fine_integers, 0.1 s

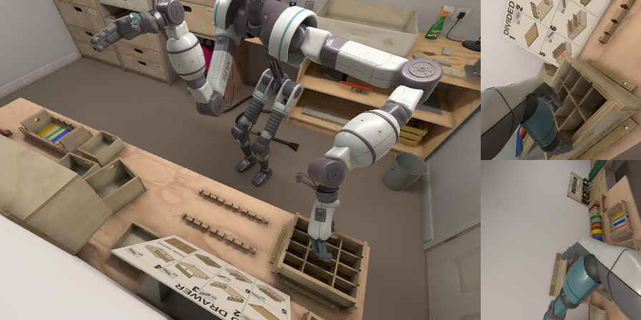R 729 -41 539, 72 69 8, 67 -67 -32, 119, tips 21 -14 152, 30 130 154, 6 130 155. L 567 779 95, -24 45 -86, -94 -33 9, 74, tips 19 -10 153, 29 -104 154, 6 -104 155. Base. Camera 982 756 849, -46 -44 -77, -71 70 3
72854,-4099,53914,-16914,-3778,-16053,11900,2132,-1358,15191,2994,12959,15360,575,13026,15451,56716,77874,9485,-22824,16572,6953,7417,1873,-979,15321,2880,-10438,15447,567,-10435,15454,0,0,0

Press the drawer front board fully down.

73136,-3700,53814,-16951,-3795,-16037,11900,2125,-1353,15192,2996,12955,15362,572,13023,15453,56550,77989,8580,-22853,16780,7022,5839,2934,-1648,15414,3384,-10407,15523,541,-10449,15425,8,4,-2
